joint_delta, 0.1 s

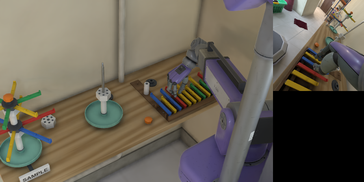R joints 26 77 88 33 -94 -117, 536 -130 96, -1 1 -100, 3 100 1, 16, tips 15 32 122, 24 63 123, 6 63 123, -9 31 78, -18 32 70. Torso joints 660. Base. Camera -457 808 1297, 61 -44 -66, -56 -83 3

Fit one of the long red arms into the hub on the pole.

R521477507489505457501t500500500i499501500m500501500r500500500l501501501 B500500500
